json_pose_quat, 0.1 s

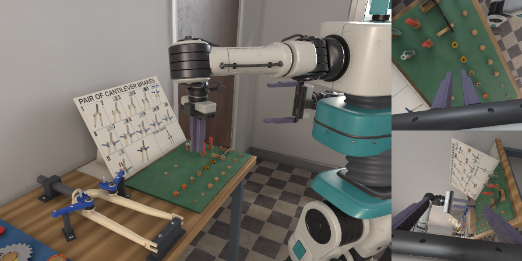R 361 120 198, 12 99 0, 0 0 -100, 128. L 300 433 91, 0 1 -100, -96 -29 0, 20. Base. Camera -550 754 513, 87 -32 -37, -34 -94 1
{"right": {"position": [0.361, 0.120, 0.198], "rotation": [0.705, -0.706, 0.042, -0.041], "gripper": 0.128}, "left": {"position": [0.300, 0.433, 0.091], "rotation": [0.002, -0.804, 0.594, 0.004], "gripper": 0.020}, "base": [0.000, 0.000, 0.000]}

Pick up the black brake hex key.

{"right": {"position": [0.361, 0.119, 0.198]}, "left": {"position": [0.325, 0.379, 0.081], "rotation": [-0.001, -0.851, 0.526, 0.001]}}
